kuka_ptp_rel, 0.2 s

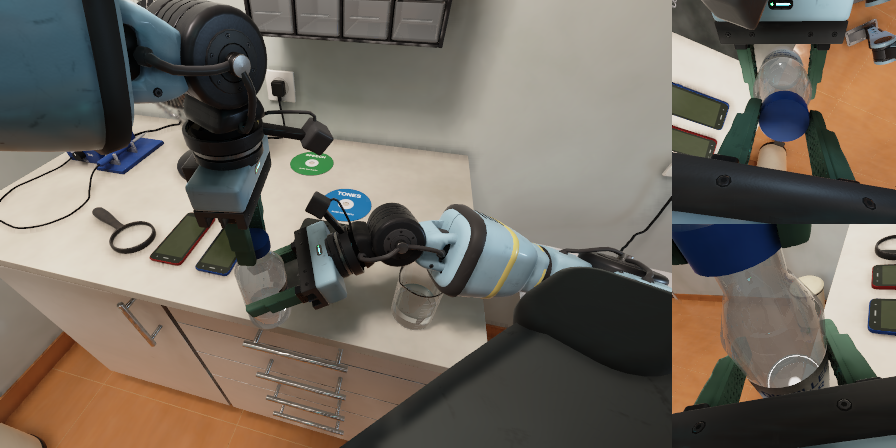R joints 52 50 -42 125 -98 38 -23, 446 -82 98, 33 88 -35, 94 -35 -1, 62. L joints 146 -7 -113 79 -50 75 128, 442 -89 193, 1 1 -100, -83 56 0, 40. Torso joints 448. Camera 160 -41 472, 63 -37 -68, -51 -86 0

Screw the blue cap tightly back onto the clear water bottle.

R: PTP_REL {A1 1.16, A2 0.84, A3 -1.75, A4 -0.10, A5 0.39, A6 -1.30, A7 0.12}
R: GRIP(54.9)
L: PTP_REL {A1 -0.14, A2 -0.02, A3 -0.06, A4 -0.02, A5 -0.02, A6 -0.06, A7 -0.03}
L: GRIP(1.0)
